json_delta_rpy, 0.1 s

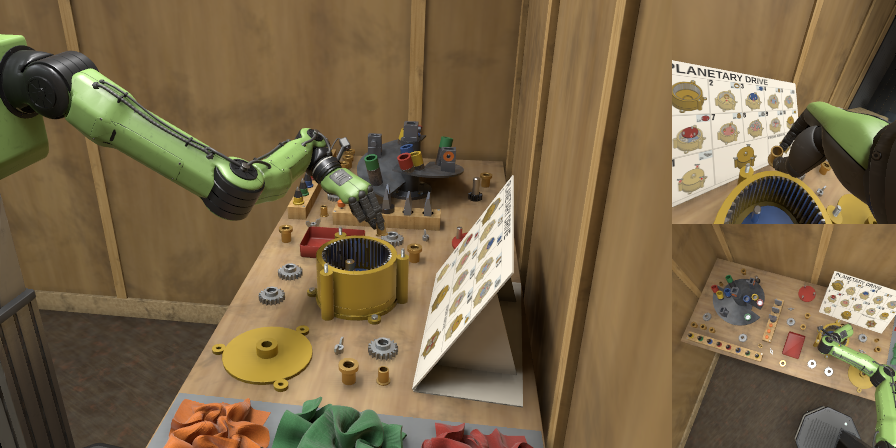R 327 -667 196, 0 -49 -87, -71 -62 35, 5, tips 16 32 124, 16 59 126, 7 46 63, -10 43 56. Base. Camera -850 -950 782, 86 27 -44, 29 -96 -2

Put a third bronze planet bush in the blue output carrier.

{"arm": {"position": {"x": 0.3, "y": 0.3, "z": 0.2}, "grip": 0.00}, "base": {"forward": -24.3, "left": -0.4, "turn_left": 2.0}}
